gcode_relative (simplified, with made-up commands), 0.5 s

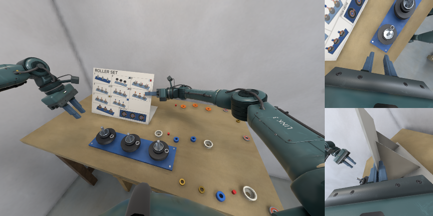R 677 -14 164, 34 93 -14, 78 -37 -50, 3. L 539 297 172, -3 -27 -96, -100 9 0, 28. Base. Camera 114 -14 491, 78 -12 -61, -16 -99 0

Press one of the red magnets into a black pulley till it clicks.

T1 G91 G1 X0.0 Y0.2 Z-0.4 A-0.2 B0.2 C0.0 S35.7
